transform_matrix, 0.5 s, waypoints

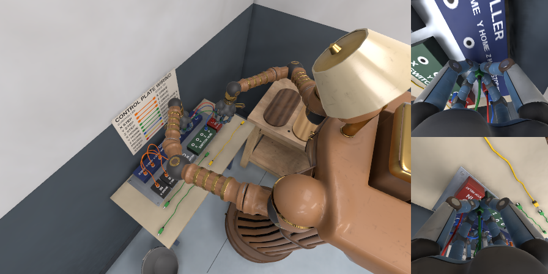R 572 -251 128, 17 13 -98, 12 98 15, 9, tips 0 -14 178, 14 0 178, 0 15 178, -15 0 177. L 769 -101 72, -2 -14 -99, 92 38 -7, 14, tips 0 15 177, 16 0 178, 1 -18 178, -18 -1 177. Base. Camera 230 510 1221, 28 -46 -84, -86 -50 -1
right matrix: -0.979 0.121 0.167 0.572 0.143 0.981 0.131 -0.251 -0.148 0.152 -0.977 0.128; gripper: 0.009; thumb: 0.000 -0.014 0.178; index: 0.014 0.000 0.178; middle: 0.000 0.015 0.178; ring: -0.015 0.000 0.177
left matrix: -0.382 0.924 -0.020 0.769 0.917 0.376 -0.135 -0.101 -0.117 -0.070 -0.991 0.072; gripper: 0.014; thumb: 0.000 0.015 0.177; index: 0.016 0.000 0.178; middle: 0.001 -0.018 0.178; ring: -0.018 -0.001 0.177
base: 0.000 0.000 0.000

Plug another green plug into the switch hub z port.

right matrix: -0.979 0.120 0.167 0.572 0.143 0.981 0.132 -0.251 -0.148 0.153 -0.977 0.128; gripper: 0.000; thumb: 0.000 0.007 0.164; index: -0.018 0.000 0.155; middle: 0.000 -0.017 0.156; ring: 0.014 0.000 0.157
left matrix: -0.382 0.924 -0.020 0.768 0.917 0.376 -0.136 -0.102 -0.118 -0.070 -0.991 0.070; gripper: 0.043; thumb: 0.000 0.030 0.179; index: 0.032 0.000 0.179; middle: 0.000 -0.031 0.179; ring: -0.031 0.000 0.179
